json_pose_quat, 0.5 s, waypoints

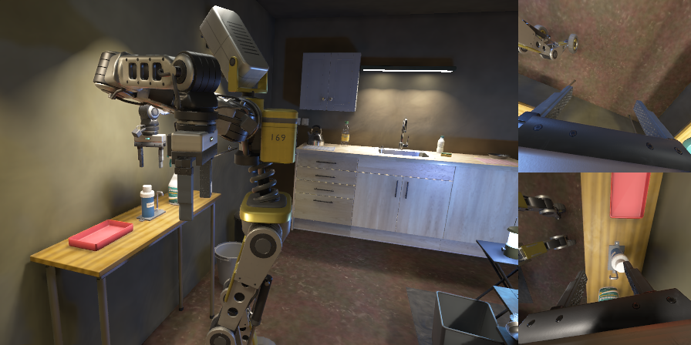R 436 -143 244, 0 0 -100, 100 4 0, 66. L 57 571 343, 0 0 -100, 0 100 0, 110. Base. Camera -85 1093 517, 7 -97 -22, -100 -8 4
{"right": {"position": [0.436, -0.143, 0.244], "rotation": [0.002, -0.692, -0.722, 0.000], "gripper": 0.066}, "left": {"position": [0.057, 0.571, 0.343], "rotation": [0.000, 0.000, 1.000, 0.000], "gripper": 0.110}, "base": [0.000, 0.000, 0.000]}

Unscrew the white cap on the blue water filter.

{"right": {"position": [0.481, -0.196, 0.174], "rotation": [0.000, -0.828, -0.560, 0.002], "gripper": 0.059}}
